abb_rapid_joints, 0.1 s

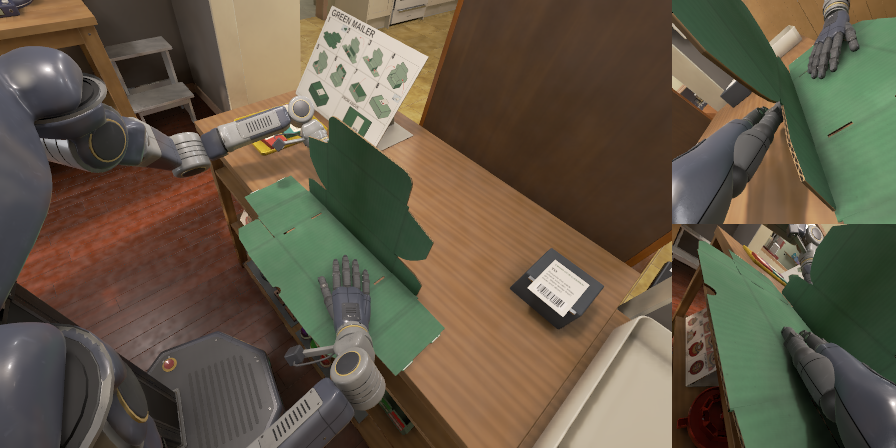R joints 76 22 -88 100 70 -63 -59, 427 -63 810, 17 34 -93, 36 85 38, 32, tips 57 103 75, 26 144 96, 4 155 100, -18 145 97, -39 121 87. L joints 50 48 -54 72 86 -81 -67, 537 206 862, 9 -25 -96, -33 90 -27, 31, tips 61 -102 73, 26 -143 97, 4 -154 102, -18 -145 97, -40 -123 85. Torso joints 545. Base. Camera 249 -320 1485, 31 55 -77, 91 -41 7
T_ROB_R: MoveAbsJ [76.1,22.0,-87.8,100.4,69.8,-63.4,-58.8], vmax, fine, tool0;
T_ROB_R: g_MoveTo 32.0;
T_ROB_R: Set_thumb [57.1,102.6,75.1];
T_ROB_R: Set_index [26.3,144.4,95.9];
T_ROB_R: Set_middle [4.3,154.9,100.3];
T_ROB_R: Set_ring [-18.0,145.4,97.1];
T_ROB_R: Set_little [-39.4,121.2,86.9];
T_ROB_L: MoveAbsJ [50.3,47.9,-54.3,71.7,86.4,-80.5,-67.1], vmax, fine, tool0;
T_ROB_L: g_MoveTo 31.2;
T_ROB_L: Set_thumb [60.8,-102.3,73.4];
T_ROB_L: Set_index [26.4,-143.4,96.8];
T_ROB_L: Set_middle [4.4,-153.7,102.2];
T_ROB_L: Set_ring [-17.6,-145.0,97.3];
T_ROB_L: Set_little [-39.8,-123.0,85.1];
Set_torso [544.5];
Set_base [0.0,0.0,0.0];

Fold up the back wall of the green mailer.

T_ROB_R: MoveAbsJ [72.2,24.2,-86.8,99.8,65.7,-64.5,-53.6], vmax, fine, tool0;
T_ROB_R: g_MoveTo 16.9;
T_ROB_R: Set_thumb [58.0,102.2,75.3];
T_ROB_R: Set_index [27.4,131.8,108.2];
T_ROB_R: Set_middle [1.3,139.1,115.9];
T_ROB_R: Set_ring [-19.0,135.4,106.1];
T_ROB_R: Set_little [-39.4,122.2,85.9];
T_ROB_L: MoveAbsJ [47.5,51.1,-54.1,64.0,88.9,-79.3,-71.5], vmax, fine, tool0;
T_ROB_L: g_MoveTo 32.0;
T_ROB_L: Set_thumb [61.9,-101.0,74.0];
T_ROB_L: Set_index [27.3,-143.0,97.2];
T_ROB_L: Set_middle [4.4,-153.7,102.3];
T_ROB_L: Set_ring [-17.5,-145.0,97.3];
T_ROB_L: Set_little [-39.9,-122.9,84.4];
Set_base [0.1,-0.1,0.0];
